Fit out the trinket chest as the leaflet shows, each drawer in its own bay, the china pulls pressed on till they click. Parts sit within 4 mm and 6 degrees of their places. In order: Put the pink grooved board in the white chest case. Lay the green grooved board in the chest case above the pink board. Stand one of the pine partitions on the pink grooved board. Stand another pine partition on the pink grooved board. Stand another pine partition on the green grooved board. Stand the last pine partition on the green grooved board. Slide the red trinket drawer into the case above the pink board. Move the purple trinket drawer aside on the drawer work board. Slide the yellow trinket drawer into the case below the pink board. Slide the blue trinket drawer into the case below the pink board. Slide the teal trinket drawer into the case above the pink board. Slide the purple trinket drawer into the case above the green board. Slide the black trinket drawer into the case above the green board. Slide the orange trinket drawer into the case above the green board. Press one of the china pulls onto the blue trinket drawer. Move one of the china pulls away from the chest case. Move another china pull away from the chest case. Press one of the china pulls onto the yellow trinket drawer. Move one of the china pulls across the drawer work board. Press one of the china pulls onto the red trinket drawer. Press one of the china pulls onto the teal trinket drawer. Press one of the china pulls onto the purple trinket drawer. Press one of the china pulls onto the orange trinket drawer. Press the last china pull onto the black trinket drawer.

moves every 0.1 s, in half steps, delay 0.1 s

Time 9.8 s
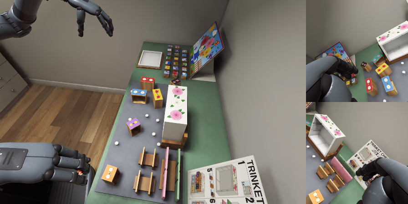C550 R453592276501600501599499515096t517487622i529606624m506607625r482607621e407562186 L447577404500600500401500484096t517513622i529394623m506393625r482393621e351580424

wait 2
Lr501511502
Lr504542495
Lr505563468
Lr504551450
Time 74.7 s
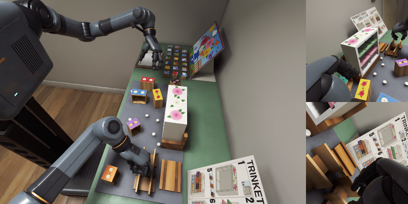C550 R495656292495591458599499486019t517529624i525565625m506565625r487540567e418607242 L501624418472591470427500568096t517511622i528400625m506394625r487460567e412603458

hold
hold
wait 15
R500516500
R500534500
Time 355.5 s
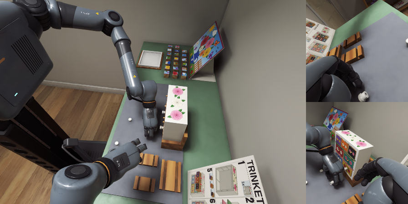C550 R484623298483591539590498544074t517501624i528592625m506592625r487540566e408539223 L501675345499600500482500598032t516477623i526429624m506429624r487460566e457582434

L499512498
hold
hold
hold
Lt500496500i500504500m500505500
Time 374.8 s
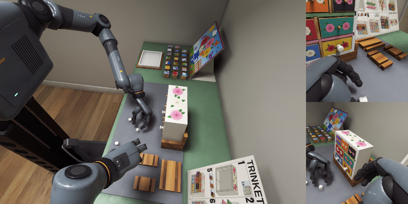C550 R484623298483591539590498544074t517501624i528592625m506592625r487540566e408539223 L489670351464576446410488543018t517478623i525432624m506456574r487460566e435593452

L496532493t499500500i500498500m500500501r500500501
L496530493500498500500r500500501
L497522495t500502501i500497501
L498514497
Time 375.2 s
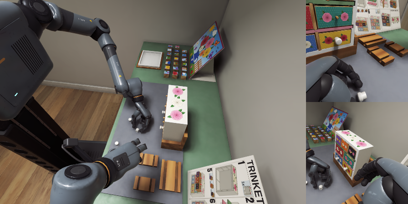C550 R484623298483591539590498544074t517501624i528592625m506592625r487540566e408539223 L488677350465576445410489541017t517477623i526431624m506456575r487460567e434598450

hold
hold
hold
Lt500496500i500503500
Lt500493500i500506500
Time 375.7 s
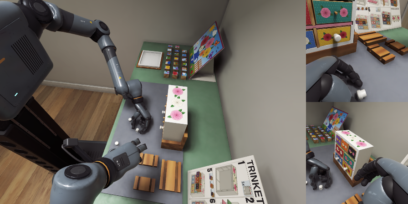C550 R484623298483591539590498544074t517501624i528592625m506592625r487540566e408539223 L488677350466576445410489541018t517478624i526430625m506456575r487460567e434598450

hold
Lt499493500i499506500
Lt499492499i499506500
Lt499492499i499506500
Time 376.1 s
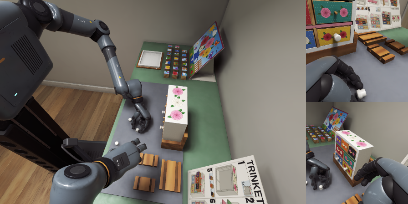C550 R484622298483591539590498544074t517501624i528592625m506592625r487540566e408539223 L488677350465576445410489541012t517475625i525437625m506456575r487460567e434598450

Lt499491499i499506500
Lt499492499i499506500
Lt499491499
Lt500492498i500506498m500500499r500500499
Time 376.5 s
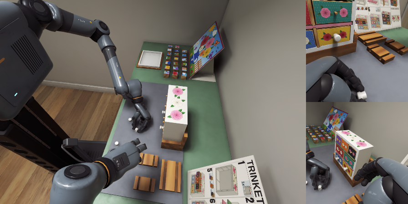C550 R484623298483591539590498544074t517501624i528592625m506592625r487540566e408539223 L488677350465576445410488541006t518472625i524443626m506456575r487460567e434598450

Lt500487496i499510495m500500497r500500497
Lt501482494i499514493
Li499512495m500500497r500500497
Lm500500497r500500497
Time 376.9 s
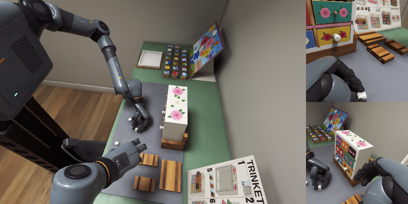C550 R484623298483591539590498544074t517501624i528592625m506592625r487540566e408539223 L488677350465576445410488541005t517471624i524445624m506456572r487460564e434598450

Li499512495m500500497r500500497
L503498501i499513495m500500497r500500497
L503492501
L503484501t502486497i499512496m500500497r500500497
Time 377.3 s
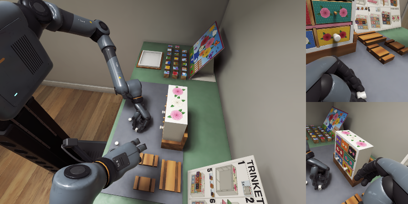C550 R484623298483591539590498544074t517501624i528592625m506592625r487540566e408539223 L488677350465576445410488541003t516469624i524444625m506456569r487460561e433598450

L500476500t503491498i499509497m500500497
L497474499t504493499i500508497m500500497r500499498
L497478499
L500486500r500498500
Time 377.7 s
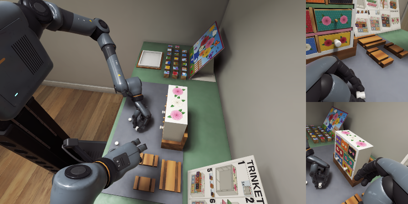C550 R484623298483591539590498544074t517501624i528592625m506592625r487540566e408539223 L488672350466576445410489541003t516469624i524443625m506456565r487459558e433596452

Lm500500501
hold
hold
L490492511512500493500
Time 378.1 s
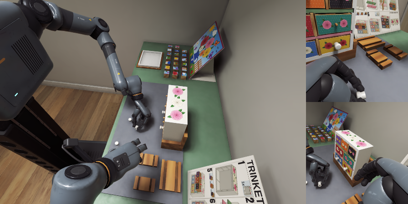C550 R484623298483591539590498544074t517501624i528592625m506592625r487540566e408539223 L488671350466576445410489541004t517470624i524443625m506456566r487457558e433596452

L481484523524502483500
L476480534535502476500
L476478541541502472500t502490498i499509497
L480478543547502469500t503489497i499510496m500499499r500500499
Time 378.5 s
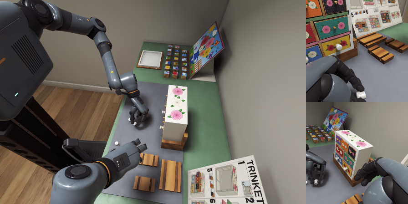C550 R484623298483591539590498544074t517501624i528592625m506592625r487540566e408539223 L485668356477590463409493540004t517470624i524443625m506456566r487457558e424598457

L484482543548502468500t503488497i499512496m500499498e486496511
L490486541548502468500t503487496i499513495
L493490542549504470500t503486496i499515494r500500499
L496494543549504470500t504485496
